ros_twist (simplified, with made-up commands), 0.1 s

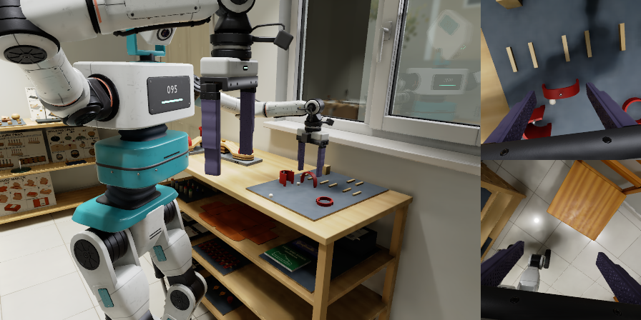R 459 -277 320, 0 0 -100, 0 -100 0, 128. L 462 482 71, 0 0 -100, 85 -53 0, 88. Base. Camera 687 -775 472, -37 89 -28, 92 39 1

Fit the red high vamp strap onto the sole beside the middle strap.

right_twist: {linear: {x: 0.000, y: 0.000, z: 0.000}, angular: {x: 0.00, y: 0.00, z: 0.00}}
right_gripper: {position: 0.128}
left_twist: {linear: {x: -0.004, y: 0.000, z: -0.092}, angular: {x: 0.00, y: 0.00, z: 0.00}}
left_gripper: {position: 0.088}
cmd_vel: {linear: {x: 0.000, y: 0.000}, angular: {z: 0.00}}
